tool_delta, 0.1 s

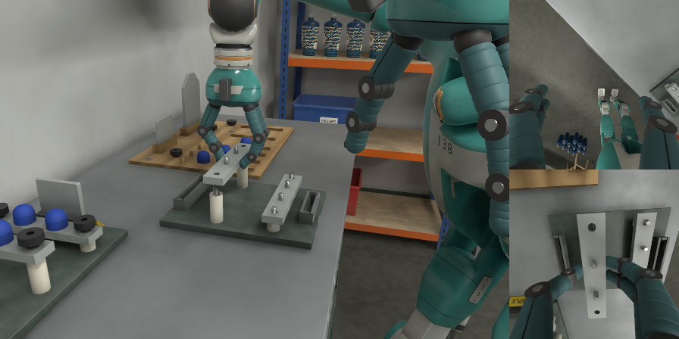R -33 236 665, 0 100 -1, 96 0 -27, 26, tips 0 -22 145, 12 22 146, -12 22 146. L 121 104 280, 0 100 0, -42 0 91, 126, tips 0 75 145, 12 -74 147, -12 -74 147. Base. Camera 1180, 1 36 93, 100 -2 0

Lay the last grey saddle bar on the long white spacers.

R500500505500500500485t500519493i500485495m500484495 L500500500 B500500500
